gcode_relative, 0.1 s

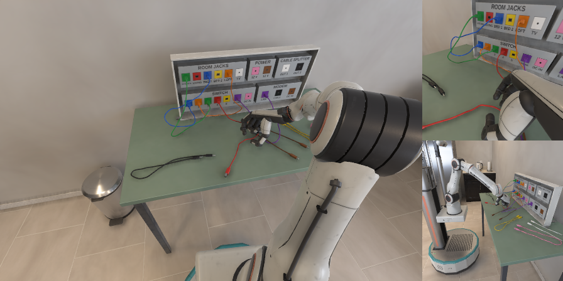R 578 -72 30, -17 44 -88, 94 35 0, 24, tips 23 35 155, 24 98 156, 9 61 105, -14 57 94, -31 56 84. Base. Camera 23 147 583, 71 -7 -70, -10 -100 0

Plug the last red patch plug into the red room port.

G91 G1 X-15.3 Y10.7 Z3.7 A0.4 B0.2 C3.7 S22.8
M100 (thumb) -0.3 2.3 -0.4
M100 (index) -0.1 -1.7 -0.4
